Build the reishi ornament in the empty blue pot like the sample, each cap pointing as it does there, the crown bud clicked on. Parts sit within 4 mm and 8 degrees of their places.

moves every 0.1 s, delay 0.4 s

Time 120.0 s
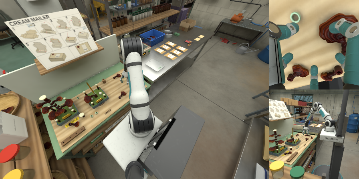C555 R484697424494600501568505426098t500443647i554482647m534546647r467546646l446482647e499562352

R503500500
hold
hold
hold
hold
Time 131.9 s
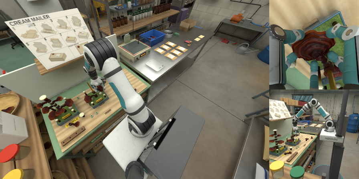C555 R416681383500600499430499429076t500452646i546485647m526536646r474537647l454485646e470552327

hold
Rl501500500
R501496500
R501491500
R500484503t500503500i497501500m498497500r502497500l503501500
R497477508500499500500t500506500i494503500m496494500r504494500l506502500
R492475517500497500500t500509500i491504500m494492500r506492500l509503500
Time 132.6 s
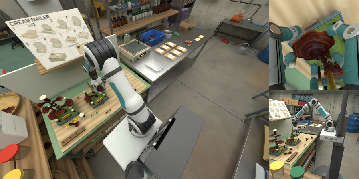C555 R416680383500600499430499429085t500449646i548484647m529541647r470541647l452484647e470552327

R485478528500495500500t500511500i489504500m493491500r507491500l511504500
R476486531500494500500t500511500i488503500m493490500r507490500l511504500
R465495524500494500500t500505501i495501500m498497500r501499500l504502500
R457504511502494502500t500503499i494502498m496495498r504494498l506502498
R453509501504494504500t500501500i499501500m499499500r501498500l501500500
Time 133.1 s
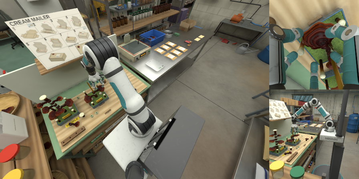C555 R412670391500600499433499426067t500458646i540487647m524534647r476534647l460487647e470552328

R452513494506494505500t500504500i496501500m498497500r503496500l504501500
R453516490508494506500t500502500i498501500m499498500r501498500l503501500
R455518486509493507500t500507498i491503497m494492497r505493497l510503497
R456519485508493507500t500501500i499500500m500499500r500499500l501500500
R458522483507494506500t500502499i497501499m498498499r502497499l503501499
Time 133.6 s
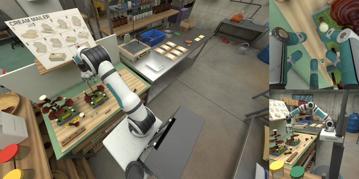C555 R389672396497600503442501419052t500465646i533489646m520528646r480527646l467489646e459564332

R460525482506494504500t500498502i503499502m502503502r498503502l496499502
R464527479503493501500t500499501
R468529474498493497500
R474529472494494494500
R481526472491495491500
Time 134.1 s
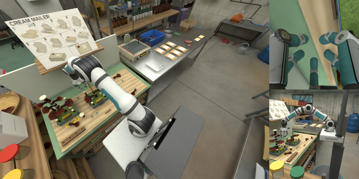C555 R365684389486598516452507413044t500469646i528491645m517524645r482524646l472491645e447574328

R488520477490497491500
R493512483493498494500
R497506491496499497500
hold
hold
